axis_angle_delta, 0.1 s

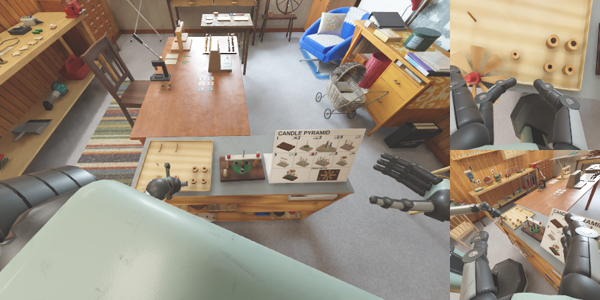R 425 -283 445, 25 93 -27, 94 -30 -14, 126, tips 0 -75 145, 23 74 147, 0 74 147, -23 74 147. L 314 357 91, 41 20 -89, 43 -90 0, 29, tips 0 24 145, 23 -102 129, 0 -22 147, -23 -100 131. Base. Head 22 56. Camera 117 25 834, 52 21 -83, 38 -93 0

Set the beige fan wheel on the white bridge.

right position: 0.0 0.0 0.0; rotation: -0.88 -0.46 -0.08 0.1
left position: -2.6 4.9 0.0; rotation: 0.02 -0.14 0.99 6.6; gripper: 2.8; thumb: 0.0 0.0 0.0; index: 0.0 0.0 0.0; middle: 0.0 0.0 0.0; ring: 0.0 -0.3 -0.3
base: 0.0 0.0 0.0
head: -0.1 -0.2
